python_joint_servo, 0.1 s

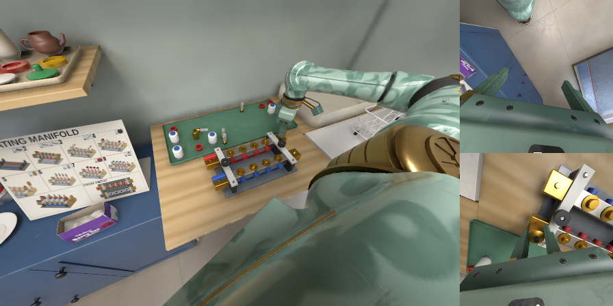R joints 112 99 -114 112 116 -102 28, 312 -514 996, -2 0 -100, -31 95 0, 29. L joints 87 120 -68 137 -118 120 -172, 204 463 1123, 0 1 -100, -50 87 0, 110. Torso joints 379. Base. Head -42 50. Camera 110 -52 1411, 48 -43 -77, -67 -74 0
right.servo_j([1.948, 1.734, -1.997, 1.962, 2.031, -1.784, 0.481])
right.gripper.move(0.029)
left.servo_j([1.525, 2.088, -1.190, 2.388, -2.056, 2.097, -3.005])
left.gripper.move(0.110)
torso.move(0.379)
base.move(0.000, 0.000, 0.000)
head.move(-0.732, 0.872)

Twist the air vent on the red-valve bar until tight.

right.servo_j([1.907, 1.731, -1.963, 1.965, 2.030, -1.773, 1.029])
right.gripper.move(0.024)
left.servo_j([1.525, 2.088, -1.191, 2.387, -2.056, 2.095, -3.006])
